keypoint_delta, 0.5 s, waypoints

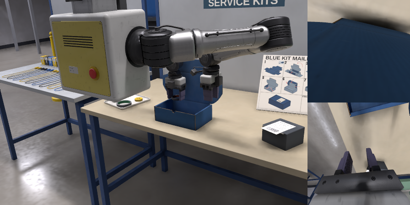R 220 436 1264, 0 100 0, 64 0 77, 39. L 80 506 1497, 0 100 0, 79 0 -61, 61. Base. Camera 1416, -2 33 94, 100 7 0

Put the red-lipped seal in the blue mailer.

R499500500500501501500501501 L505510495494500503507500499 B500500500
